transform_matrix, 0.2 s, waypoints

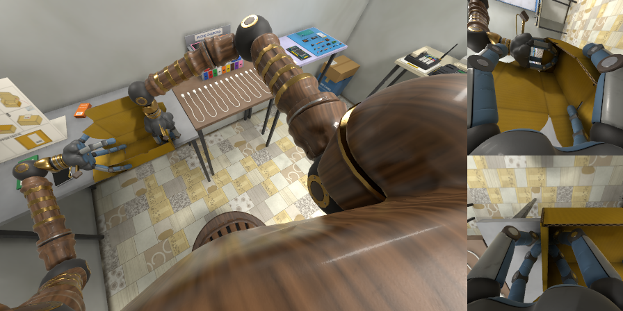R 659 60 838, 4 0 -100, 67 74 3, 12, tips 0 -18 173, 14 2 172, 2 14 172, -14 -4 171. L 658 264 915, 10 -98 -18, -84 1 -54, 188, tips 0 104 179, 104 0 179, 0 -104 179, -99 -3 179. Base. Head -26 61. Camera 89 -29 1497, 44 -22 -87, -44 -90 0
right matrix: -0.742 0.670 0.035 0.659 0.670 0.742 0.003 0.060 -0.024 0.026 -0.999 0.838; gripper: 0.012; thumb: 0.000 -0.018 0.173; index: 0.014 0.002 0.172; middle: 0.002 0.014 0.172; ring: -0.014 -0.004 0.171
left matrix: -0.528 -0.844 0.099 0.658 -0.202 0.012 -0.979 0.264 0.825 -0.537 -0.177 0.915; gripper: 0.188; thumb: 0.000 0.104 0.179; index: 0.104 0.000 0.179; middle: 0.000 -0.104 0.179; ring: -0.099 -0.003 0.179
base: 0.000 0.000 0.000
head: -0.460 1.062

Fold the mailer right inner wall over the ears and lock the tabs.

right matrix: -0.742 0.670 0.032 0.659 0.670 0.742 0.002 0.060 -0.022 0.023 -0.999 0.830; gripper: 0.009; thumb: 0.000 -0.017 0.173; index: 0.010 0.000 0.170; middle: 0.000 0.012 0.171; ring: -0.013 0.000 0.171
left matrix: -0.464 -0.881 0.091 0.659 -0.208 0.008 -0.978 0.264 0.861 -0.473 -0.187 0.901; gripper: 0.187; thumb: 0.000 0.103 0.180; ring: -0.147 0.025 0.150
